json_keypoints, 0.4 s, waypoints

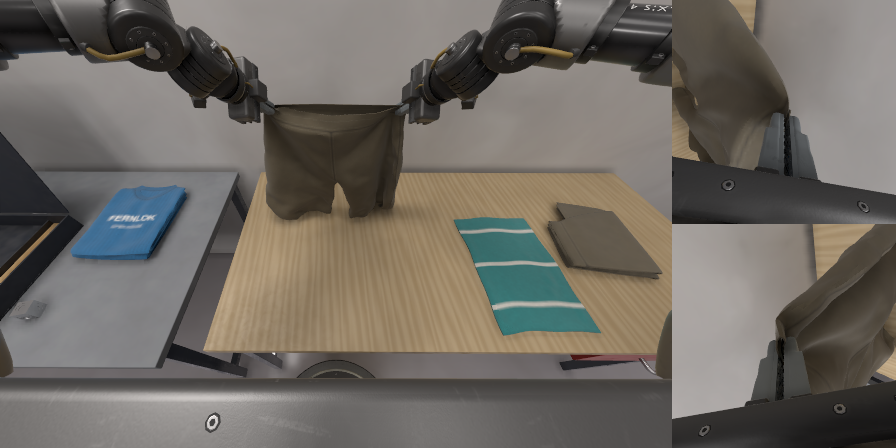R 705 -163 1229, 71 26 -65, -67 0 -74, 3. L 698 170 1235, 72 -25 -65, 67 0 74, 3. Base. Head 0 52. Camera 126 0 1497, 62 0 -79, 0 -100 0
{"right": {"points": [619.8, -194.5, 1307.7, 713.1, -163.2, 1238.0, 697.5, -163.3, 1220.9]}, "left": {"points": [612.2, 200.0, 1313.5, 705.8, 169.6, 1244.0, 690.1, 169.6, 1226.7]}, "base": [0.0, 0.0, 0.000], "head": [0.002, 0.907]}

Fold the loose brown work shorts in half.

{"right": {"points": [586.4, -195.8, 1274.5, 673.9, -164.5, 1197.9, 659.5, -164.6, 1184.0]}, "left": {"points": [578.8, 201.1, 1280.8, 667.5, 170.4, 1205.1, 651.6, 170.3, 1189.7]}}
